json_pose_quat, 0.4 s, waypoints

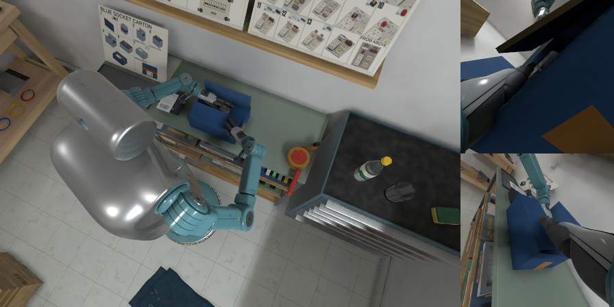R 416 -50 938, 7 22 -97, 29 93 23, 30, tips 55 104 74, 26 144 97, 1 154 101. L 488 158 882, 18 -39 -90, -36 83 -43, 29, tips 56 -104 74, 27 -143 97, 4 -154 101. Base. Camera 63 -387 2072, 23 25 -94, 71 -70 -1
{"right": {"position": [0.416, -0.050, 0.938], "rotation": [0.020, 0.150, 0.982, 0.116], "gripper": 0.030, "thumb": [0.055, 0.104, 0.074], "index": [0.026, 0.144, 0.097], "middle": [0.001, 0.154, 0.101]}, "left": {"position": [0.488, 0.158, 0.882], "rotation": [0.048, -0.197, 0.955, -0.216], "gripper": 0.029, "thumb": [0.056, -0.104, 0.074], "index": [0.027, -0.143, 0.097], "middle": [0.004, -0.154, 0.101]}, "base": [0.000, 0.000, 0.000]}

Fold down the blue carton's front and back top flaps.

{"right": {"position": [0.417, -0.053, 0.932], "rotation": [0.018, 0.154, 0.982, 0.110], "gripper": 0.014, "thumb": [0.055, 0.105, 0.074], "middle": [0.003, 0.144, 0.111]}, "left": {"position": [0.487, 0.159, 0.881], "rotation": [0.044, -0.196, 0.954, -0.221], "gripper": 0.028, "thumb": [0.052, -0.105, 0.074], "middle": [0.004, -0.151, 0.104]}}
